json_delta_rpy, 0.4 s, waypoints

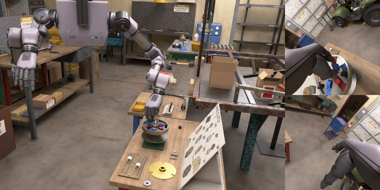R 476 -198 399, 0 0 -100, 100 0 0, 96, tips 15 -12 123, 26 105 124, 5 106 125, -16 106 122, -40 102 103. L 353 371 151, 5 5 -100, -73 68 0, 5, tips 14 -33 124, 22 -60 125, 5 -45 62, -12 -43 55, -28 -40 51. Base. Camera 1601 122 778, -92 14 -36, 14 99 4

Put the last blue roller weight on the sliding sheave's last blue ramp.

{"right": {"position": {"x": 0.0, "y": 0.1, "z": 0.0}}, "left": {"position": {"x": 1.5, "y": 0.0, "z": -9.0}, "rotation": {"roll": 0.0, "pitch": 0.1, "yaw": 0.6}, "grip": 0.00, "thumb": {"thumb_x": 3.3, "thumb_y": -11.4, "thumb_z": -3.1}, "index": {"index_x": -1.0, "index_y": 11.7, "index_z": -4.5}, "middle": {"middle_x": 0.0, "middle_y": 1.0, "middle_z": 0.8}, "ring": {"ring_x": 0.1, "ring_y": 0.0, "ring_z": -0.1}, "little": {"little_x": 0.4, "little_y": 0.8, "little_z": -0.1}}, "base": {"forward": 0.0, "left": 0.1, "turn_left": 0.0}}
